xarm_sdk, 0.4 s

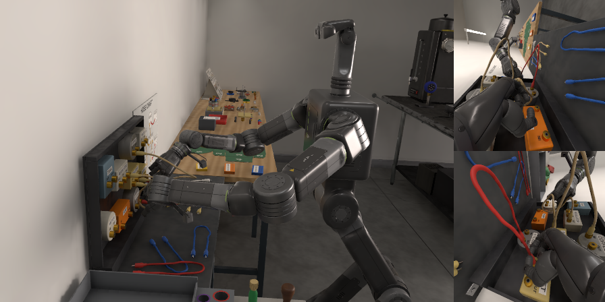R 622 -52 945, 72 -1 -69, 0 100 -1, 0, tips 18 38 104, 19 54 107, 6 45 63, -10 43 56, -22 42 51. L 584 192 955, 61 -31 -73, 28 95 -17, 5, tips 18 -32 106, 18 -62 108, 6 -43 74, -10 -40 66, -21 -38 60. Base. Camera 327 1339 1513, 2 -96 -29, -100 -3 4
right.set_servo_cartesian([622.1, -51.8, 945.3, -179.5, 46.1, -179.8])
right.set_gripper_position(0)
right.move_thumb(18.1, 38.1, 104.4)
right.move_index(19.0, 54.4, 107.0)
right.move_middle(6.5, 44.8, 62.8)
right.move_ring(-10.0, 43.0, 55.8)
right.move_little(-21.9, 41.9, 50.9)
left.set_servo_cartesian([584.4, 191.8, 955.0, -166.8, 41.3, 172.5])
left.set_gripper_position(48)
left.move_thumb(17.7, -32.1, 106.4)
left.move_index(17.8, -62.1, 108.1)
left.move_middle(5.8, -42.9, 74.2)
left.move_ring(-9.7, -40.1, 66.2)
left.move_little(-20.7, -38.4, 59.9)
base.move(0.0, 0.0, 0.0)

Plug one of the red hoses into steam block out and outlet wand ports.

right.set_servo_cartesian([634.4, -56.6, 948.8, -179.6, 46.8, -180.3])
right.move_thumb(20.8, 56.9, 94.7)
right.move_index(23.3, 36.9, 95.9)
right.move_middle(6.5, 44.6, 63.0)
right.move_ring(-9.9, 42.6, 55.8)
right.move_little(-21.5, 41.9, 51.1)
left.set_servo_cartesian([584.3, 191.6, 955.1, -166.9, 41.2, 172.4])
left.move_thumb(17.2, -31.5, 106.8)
left.move_index(17.9, -62.3, 108.2)
left.move_middle(5.7, -43.1, 74.6)
left.move_ring(-9.8, -40.2, 65.9)
left.move_little(-21.0, -39.0, 59.8)
